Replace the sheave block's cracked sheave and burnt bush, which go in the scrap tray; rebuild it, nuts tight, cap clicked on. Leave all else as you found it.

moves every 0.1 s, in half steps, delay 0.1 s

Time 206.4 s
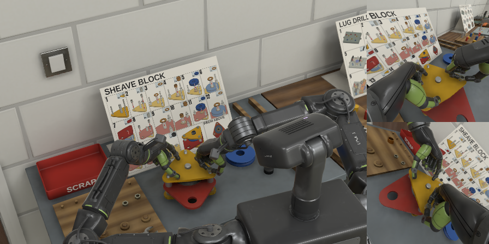C536 R503767553500600500423501563005t518532605i518561607m506543572r490540564l479539558e594720565 L476765557555583500493504400045t523494623i515411624m507456574r490460566l478461560e423751465

R502484506i501493498m500500497r500500497l501501498 Lt495494500
R521482513500506500500t500505498i501493497m500500497r500500497l500500498
R543482524500514500500m500500497r500500497l500500498
R566490538500522500500
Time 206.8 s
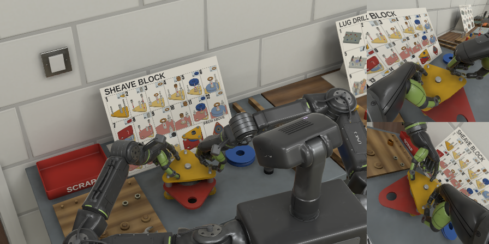C536 R504763554500600500423500564004t518532606i518560608m506544568r490540561l479540555e596719565 L476765557555583500493505400044t523493623i515411624m507456574r490460566l478461560e423751465

R579506547500526500500m500500497r500501497l500501498 L504530501
R574536542499528498500 L502514501t495494501
R557566531498530499500 L502496499492500500500
R532586517499530498500m500501498r500501499l500501498 L500480500t496497500
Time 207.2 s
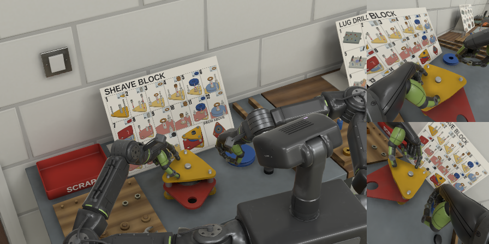C536 R519765562500600500436500577004t518532606i518560608m506544565r490541558l479541553e609719566 L476765557555584499493504400042t522490623i515411624m507456574r490460566l478461560e423750466

R514592504500528500500 L497464497496498501500t495501500i499504500
R503580497500520500500 L490460486497490503500t496507500i501499500
R503560495500514500500m500501499r499501499 L480468477497482505500t498508500i502496500
R503538495502508499500 L480480475500482506500
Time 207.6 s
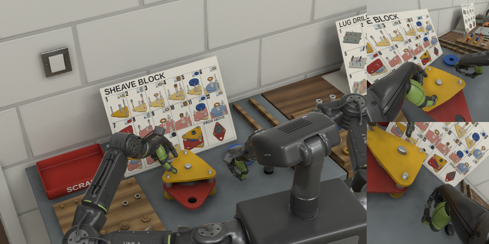C536 R523785564500600499453501588005t518532606i518560608m506545563r490542557l478542551e607729568 L473759556554584499498500400041t515491624i513414624m507456574r490460566l478461560e423748464

R503520497 L483488480500486506500t499503500
R502508499 L493494490499492502500
L499498496
Lt501500500
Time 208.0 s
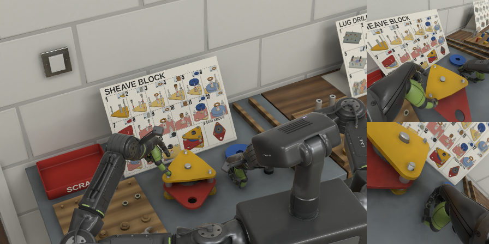C536 R524789564500600500456500590005t518532606i518560608m506545563r490542556l478542551e606731568 L470757552552586504507500400047t514496624i515411624m507456574r490460566l478461560e423746461

hold
Rt500504498i501495497r500501500
Rt500501499i500498499
Rt500499500i500501500r500499500
Rt500496501i500503500r500499500
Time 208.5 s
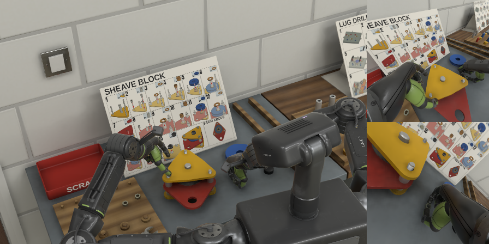C536 R524790564500600500456500590005t518532606i518560608m506545563r490543556l478542551e606731568 L470757552552585504507500400047t515496624i515411624m507456574r490460566l478461560e423747461

Rt500494501i500505500
Rt499493502i499507500m500499505r500499504l500499504
Rt499498500i499506500m500498507l500499503
Rt499500499i499505500m500499508r500499507l501498505
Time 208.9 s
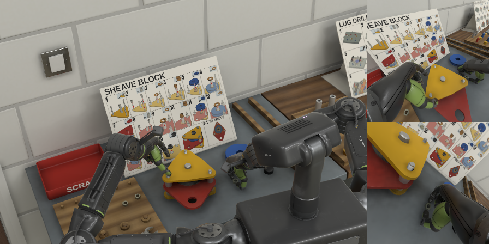C536 R523790564500600500456500590015t518526607i517567608m506544567r490541559l478541553e606730568 L470757552552585503507500400047t515496624i515411624m507456574r490460566l478461560e423747461

Rm500500506l500500503
Rm500500505r500500504l500500503
R502496499r500500502l500500503
R502482499i500499500r500500502l500500502
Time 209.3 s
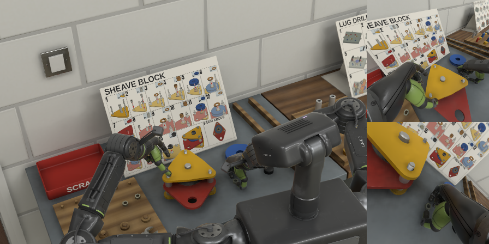C536 R523790564500600500456500590015t517527606i517569607m506544573r490540564l478540557e606731568 L470757552552585503507500400047t515496624i515411624m507456574r490460566l478461560e423747461

R499462498
R491438499i500498500l501500501
R480420496i500498500
R474410496
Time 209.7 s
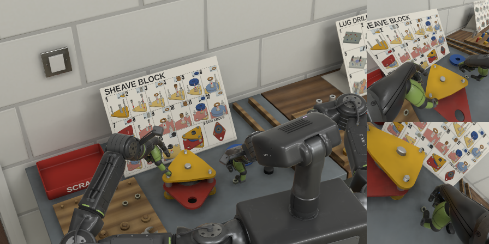C536 R521778564500600500456500590014t517527606i517568608m506543574r490540566l479540559e605724567 L470757552552585503507500400047t515496624i515411624m507456574r490460566l478461560e423747461

R475414495l500499501
R482430497
R489450497
R495474497
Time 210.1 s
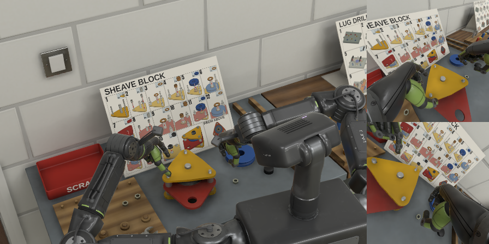C536 R517764563500600500456500590013t517527606i517567608m506543574r490540566l478539560e602718565 L470757552552585504507500400047t515496624i515411624m507456574r490460566l478461560e423747461

hold
R502498499
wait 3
R503498497
R505496494
hold
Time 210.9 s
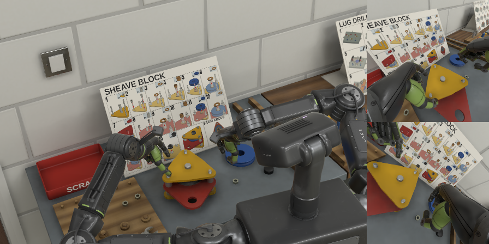C536 R516762563500600500456501590013t517527606i517567608m506543574r490540566l478539560e601716564 L470757552552585503507500400047t515496624i515411624m507456574r490460566l478461560e423747461

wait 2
Ri500500501
Rt501496506i499505508
Rt501485515i497518516
Rt500472517i498531515
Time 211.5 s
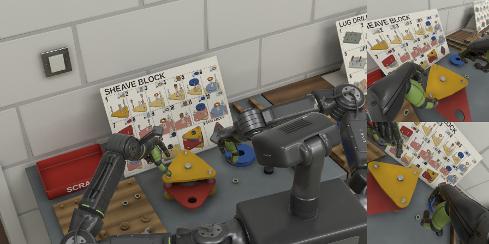C536 R516762562500600500456500590017t517524610i516571613m506544574r490540566l478539560e601716564 L470757552552585503507500400047t515496624i515411624m507456574r490460566l478461560e423747461

Rt500468511i499531507
Rt498477503
Rt498489499
Rt498495499
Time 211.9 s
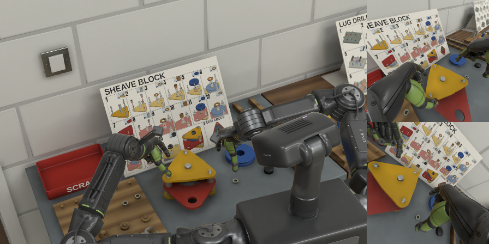C536 R516762563500600500456500590069t516490624i515605624m506544574r490540566l478539560e601716564 L470757552552585503507500400047t515496624i515411624m507456574r490460566l478461560e423747461

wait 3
Li500499500
Lt500503500i500496501
Lt500509501i500490501
Lt500514500i501487500
Lt500513499i501488499
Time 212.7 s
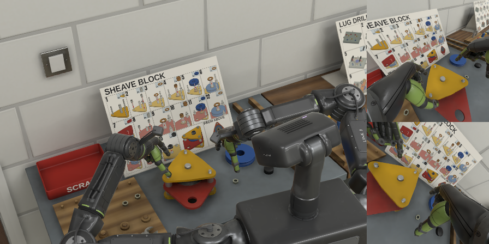C536 R516762562500600500456500590072t515487623i515605624m506544574r490540566l478539560e601716564 L470757552552585503507500400057t515502625i514403625m507456574r490460566l478461560e423747461

hold
hold
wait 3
R501492498498504507500t500502501i501499501 L502504499t500499500i500501500
R497486497496508514500 L502512499t500496501i500505501r500500499
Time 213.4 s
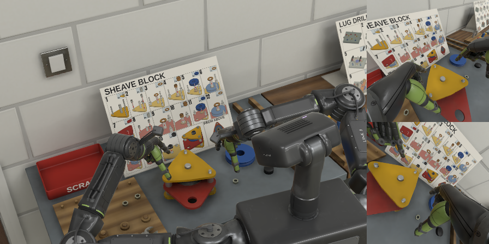C536 R516762562500600499456500590072t515487623i515605624m506544574r490540566l478539560e601716564 L470757552552585504507500400071t515512623i515396624m507456574r490460566l478461560e423747461

R489484493492512521500 L504512499t500499501i500499500r500499500
R480486489489516526500 L503508497r500500501
R475492487490518530500 L501504498r500500501
R473496485491518532500 L502500499
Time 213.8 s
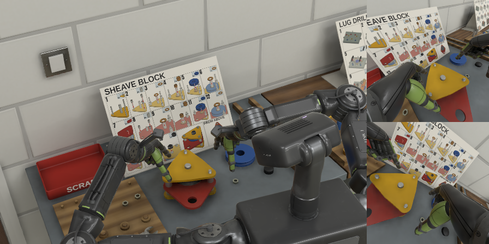C536 R512759561483598494465499594068t515490624i516602625m506544574r490540566l478539560e602718565 L470760552552585503507500400068t515510624i515398625m507456574r490460566l478461560e423747460

R473498485489518533500
R474500485488518531500
R477502486492516528500
R479506487493512525500
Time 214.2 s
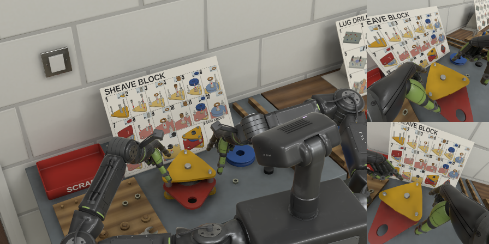C536 R506759558462592491477500597068t515490624i516602625m506544574r490540566l478539560e601721566 L470760552552585503507500400069t515510624i515397625m507456574r490460566l478461560e423747460

R487506491495508516500
R496504495497506509500
hold
R502500499
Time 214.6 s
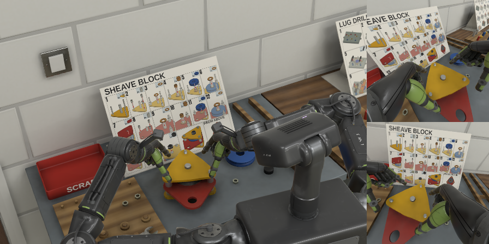C536 R502760557450586491483501599068t515490624i516602625m506544574r490540566l478539560e600725567 L470760552552585503507500400069t515510624i515397625m507456574r490460566l478461560e423747460

hold
hold
hold
R504510499501500502500 L502512499
R502524499 L502524501501500502500
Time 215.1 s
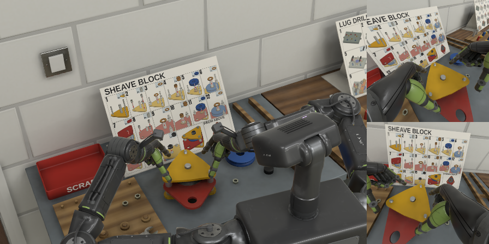C536 R502760557450586491484501599068t515490624i516602625m506544574r490540566l478539560e600725567 L470760552552585504507500400069t515510624i515397625m507456574r490460566l478461560e423747460

R502534501 L502534501
R502534499 L504534499
R504530499 L503530497
R503520497 L503520497
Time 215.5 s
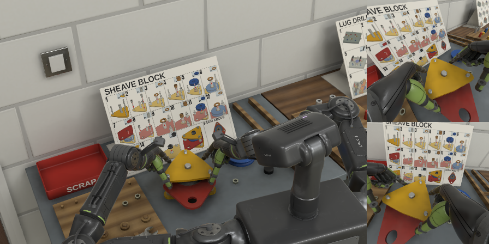C536 R502768557449586491484500599068t515490624i516602625m506544574r490540566l478539560e600729568 L470768553551586504507500400069t515510624i515397625m507456574r490460566l478461560e423748458

R504510499 L502510499
R502502499
hold
hold
Rt499508501i499494501 Lt500492501i500506501
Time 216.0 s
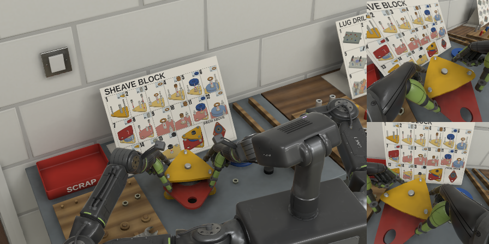C536 R502770557449586491484500599068t515490624i516602625m506544574r490540566l478539560e600731568 L470770553551586504507500400069t515510624i515397625m507456574r490460566l478461560e423749457

Rt499515501i499488501 Lt500486501i500512501
Lt500487500i500511500
Rt500510500i500495499 Lt500490500
Rt500509500i500494499 Lt500490500i500508499
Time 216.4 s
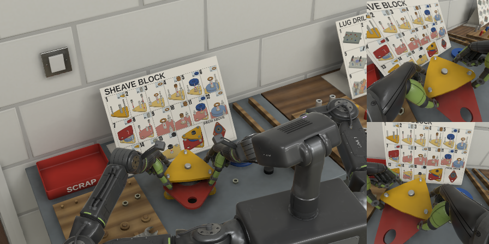C536 R502770557449586491484500599049t515502625i515591627m506544574r490540566l478539560e600731568 L470770553551586504507500400051t515498625i515409626m507456574r490460566l478461560e423749457

Rt500505500i500492500 Lt500493500i500505500
Rt500499500i500502500 Lt500499500i500506500
Rt501503500i501500500m500500499r500500499l501500499 Li500501500
Rt500508500i501496500m500500497r500500497l501500497 Lt500495500i501506500m500500499r500500499l501500499
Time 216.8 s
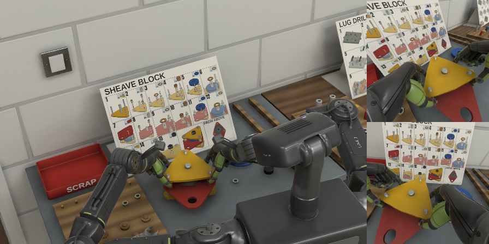C536 R502770557449586491484500599044t515507625i514588626m506544574r490540566l478539560e600731568 L470770553551586504507500400043t515493624i515413625m507456574r490460566l478461560e423749457

L504496499500500500500t500490500i501509500m500500497r500500497l501500497
Rt501509500i501493500m500500497r500500497l501500497
Ri501493500m500500497r500500497l501500497 Lt500490500i501509500m500500497r500500497
Rt501509499m500500497 Lm500500497r500500497l500500498
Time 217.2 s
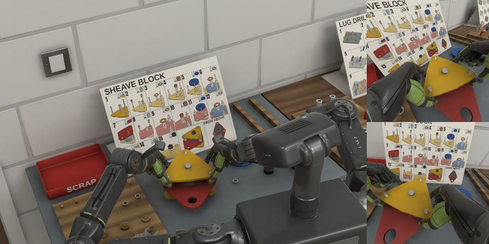C536 R502770557449586491484500599040t515509625i514585626m506544570r490540562l479539556e600731568 L470770553551586504507500400040t515491625i514417625m507456571r490460563l479461557e423749457

R502492499m500500497r500500497l500500498 L504492499m500500497r500500497l500500498
R502488499m500500497r500501497l500500498 L504486499m500500497r500500497l500500498
R502480499m500500497l500500498 L504480501m500500497r500500497l501499498
R502474501 L504474501
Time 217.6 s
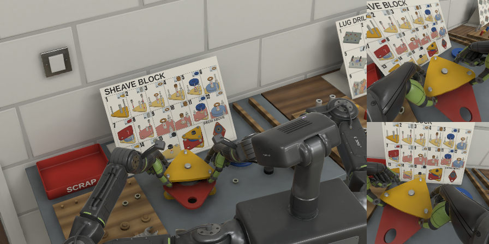C536 R502769557449586491484501599038t515510624i514584626m506544566r490541558l479539553e600730568 L470769552551586503508499400039t515491625i514418625m507456567r490460560l479460554e423749458

R502470501m500500497r500501498l500501499 L504470501m500500497r500499497l500499498
R505468503 L507468502
R520466511 L523466508502498499500
R540468521501496502500m500501499r499501499l500501499 L544466514502496499500m500499498r499499499l500499499
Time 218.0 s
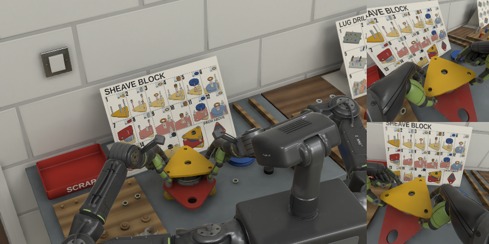C536 R502765557449586491484501599038t515511624i514584625m506544563r490541557l479540552e600728568 L470765553551586504508499400039t515491625i514418625m507456564r491459557l479459552e423748459

R564476531501492502500t501510500i502492500 L569476521501496502500e504494553
R581486538501490502500 L586486528501494502500t500491499i502509500r499499499l500499499
R590492541502490499500 L595492531502494499500
R590496541502490499500 L599496530502494499500
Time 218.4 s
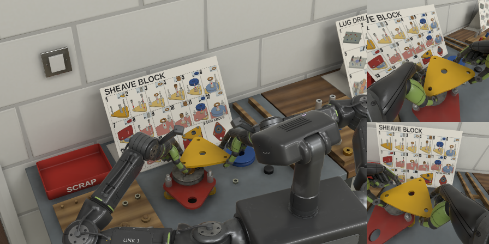C536 R516762564449586489480501598035t515514624i514583626m506545563r490542556l478541551e616728568 L484762558551586506513499401037t516489625i513417625m507455563r490458556l478458551e424748469

R588494542501490502500 L597494531502492501500r500498499
R590494541501490502500t500506500i502494500r500501500l500501500 L597494531502492499500e531494593
R591494543502490499500m500500501 L600494532502494499500t500494500i503507500m500500501r500499500
R590494541502490499500t500505500i501495500m500500502r500500501l501500501 L600492532502494501500t499495500i502506500r500500501l501501501
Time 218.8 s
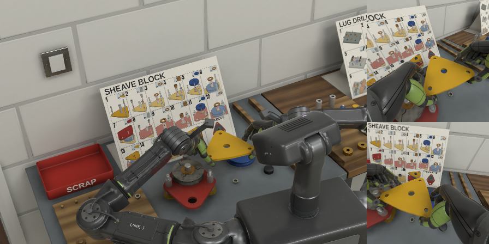C536 R536762573450586486474501596035t515513625i514583626m506545563r490543556l478541551e639733562 L504762566550586509520499402036t516488624i513418625m507455563r490457556l478458551e429748488

R588494542501490502500t500505499 L598492533502494499500t499497500i502505500m500501502r500501502l501501502
R589494544501490502500m500500502r500499501l501499501 L597494531502494499500i502504500m500501503r500501503
R589494544502490501500i502495500r500500501 L597494531502492499500i503505500l500501502
R588494542502490501500 L597494531502492499500t500494500i503507500
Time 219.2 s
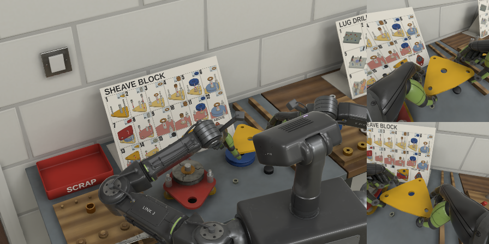C536 R555762583451586483468501595036t514513624i513583625m506545565r490542557l479541552e658737551 L524762573549586512525499403037t515488625i513417625m507456566r490458558l479459553e440747508

R588494542500490500500i502496500r500500501l500500501 L598494533502494499500l501500500e579484574
R586494543500490500500t501504500i502497500m500499501 L596492533504494501500t500493500i502508500m500500499r500500499l500499499e581480567
R584494541502490501500t501503500i502498500m500499502r500499502l500500502 L595494531504492501500t500493499e590484560
R581498540502490501500 L593500530502492499500e589490552
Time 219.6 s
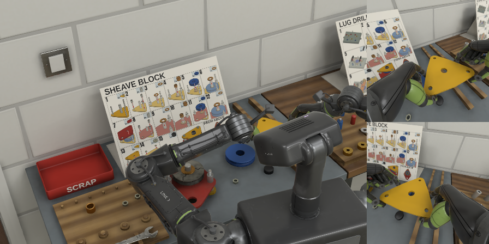C536 R574762592453586479462501592036t514513624i513583625m506544566r490542559l478541553e668740540 L544762581548586515531499405036t516488625i513417625m507456566r490458559l478459553e457744524

R572520537502490501500m500500502 L583520525502492499500e580502542
R557544529502490499500t501504500i502496500e509510489 L568544519504494499500t500496500i502506500e565520528
R532556517500492500500t501506500i502495500e509510489 L543556510504494499500t500498500i502505500m500500501r500500501l501501501e541528517
R511552507501494502500m500500499 L521552502501496498500i502504500m500500502r500500502l501501502
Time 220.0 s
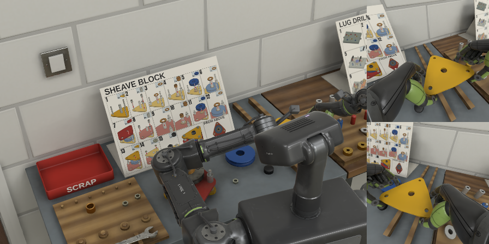C536 R590771600454586476456501590036t514513624i514583625m506544568r490541560l478541555e673743534 L561771587547586519538500407036t516488624i513417625m507456565r490458558l478459553e475746533

R500540500502494501500 L508538498501498498500t499498500i502503500m500500503r500501503
R497524497t501505500i501496500 L503522495t499499500m500500503r500501503l500501502
Rt501504500i502497500m500500501 L503508495502500499500t500498500i502504500m500500503
R494498495t501503500r500500501l501499501 Lt500496500i502506500m500500501
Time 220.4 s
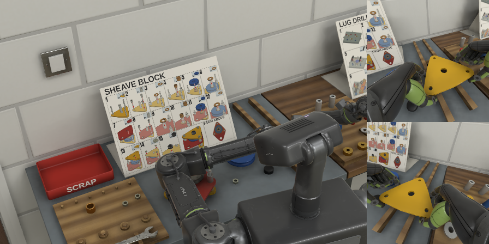C536 R591778601454586476454500589035t514513624i514583625m506544567r490541560l478541555e674744533 L562778586547586520540499408037t515489624i513417625m507456569r490459562l478460556e476750533

Ri501498500m500500502 Lt500494500i502507500m500500499r500500499l501500499
Ri501497500r500500502 Li502507500m500500497r500499498l501499498
Rt501504500r500500501
Ri502496500 Li502506500
Lt500497499i502505500
Rr500500499 Li502504500m500500501r500500501l500500501
R494494495 L499496496t500498500i502503500m500500502l500501502
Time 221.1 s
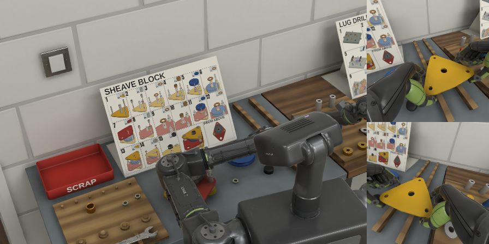C536 R591778601454586476454500589035t514513624i514583625m506544569r490541562l479540556e674744533 L562778587547586520540499408036t515488624i513418625m507456567r490458560l479460554e476750533

R488504489502504499500 L493506496504506501500t500498500m500500503r500501502
R483516484504508501500i501497500 L484518496504510501500t500499500i502502500m500500503r500501502l500501502
R483518486r500500501 L486520496504508499500t501497500i502503500
R489516493t501503500i501498500 L494516495t501496500i502505500
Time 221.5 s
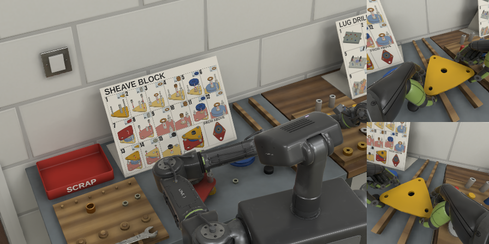C536 R589781599454586479457499590035t514513624i514583625m506544569r490541561l479540556e674745532 L559781586547586519537501407037t514489624i513417625m507456570r490459562l478461556e474752532

R494510495m500500501l500500501 L501510498t501495500i502506500m500500499r500500499l501499499
R497506497500500500500 L503506497m500500498
R496500495t502504500 L501500498i502505500
Ri502496501 Lt500497500i502504500
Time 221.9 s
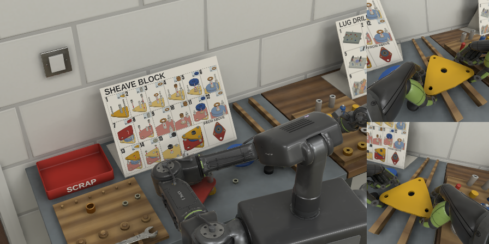C536 R589784599454586479458499591036t514513624i514584625m506544570r490541562l478540556e674745532 L559784586548585520536501407036t515488624i514418625m507456569r490459562l479460556e472755531

R494498495m500500499 L501498498t500498500i501503500
Lt500499500m500500501l500500501
R494498495t501504500i501495500l500500499 L501498498500502500500i501502500m500500502r500500501
Rt501498501i501501501m500500501l501500500 Lt500504501i501496501r500500502
Rt501485501i501512501m500500503r500500502l500500502 Lt500515501i501486501m500500503l500500502
Rt501481500i501518499m500500505r500499503l500500502 Lt500520499i501483500m500500504r500500502
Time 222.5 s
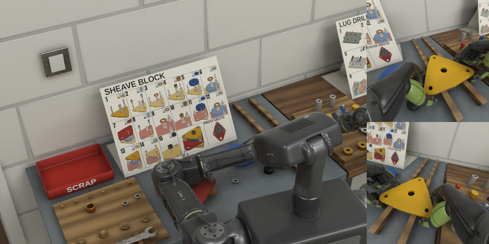C536 R589784599453586479458499591037t514512625i514585626m506544570r490541562l479540556e674745532 L559784586548586519536501407040t515490625i514415625m507456570r490459563l479460557e472755531

Rt500480498i501517497r500499503 Lt500517498i502485499r500500502l500500502
Rt500489498i501511497r500500502l500500502 Li501489498r500500502
Ri500504499r500500501 Li500495499l500501501
Rr500500501 Li500499500
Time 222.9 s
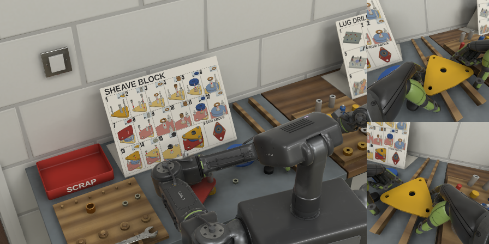C536 R589784599453586479457499590069t515490624i515605624m506544574r490540565l478539559e674745532 L560784586548585519535501406069t515510624i515396624m507456574r490459565l479460559e472755531

hold
hold
Ri500499500
hold
hold
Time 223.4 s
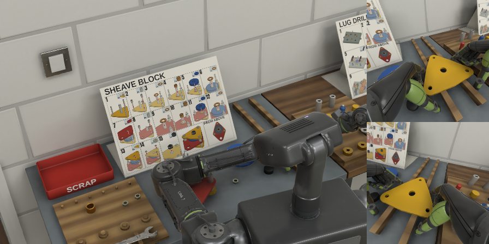C536 R589784599454586479457499590069t515490624i515604624m506544574r490540566l478539560e674745532 L560784586548586519535501406068t515510623i515397625m507456574r490459566l478461559e472755531

hold
L499496498
hold
R499494498 L499494498
R499480498 L499484496
